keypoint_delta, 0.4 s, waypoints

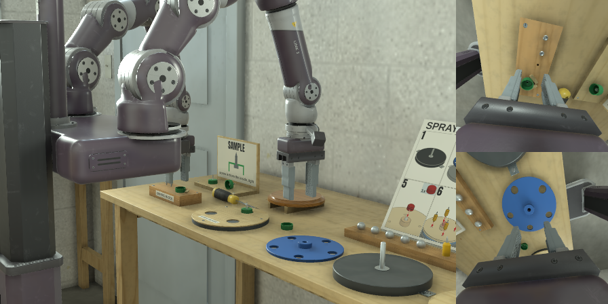R 160 319 1355, 0 100 0, -88 0 -47, 48. L -146 381 1793, -1 100 -1, 80 1 60, 42. Base. Camera 447, 0 17 99, 100 -1 0

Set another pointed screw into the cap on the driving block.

R500500501 L480496544500501500500500499
